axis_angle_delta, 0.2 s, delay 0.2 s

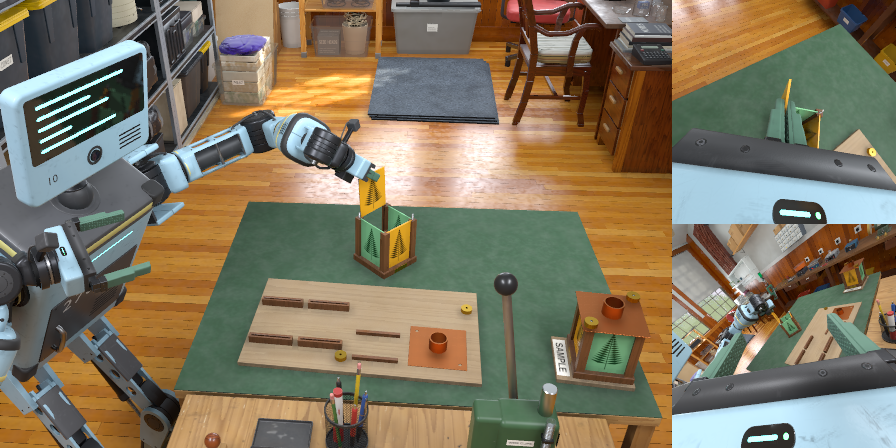R 406 -139 415, 48 87 -7, 81 -47 -35, 110. L 556 540 238, 31 70 -64, 91 -40 0, 2. Base. Camera 1130 -783 1028, -39 75 -54, 89 45 -2

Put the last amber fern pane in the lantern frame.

right position: 0.0 0.0 0.0
left position: 0.1 0.1 -0.7; rotation: -0.95 0.31 0.04 2.1; gripper: 0.0
base: 0.0 0.0 0.0
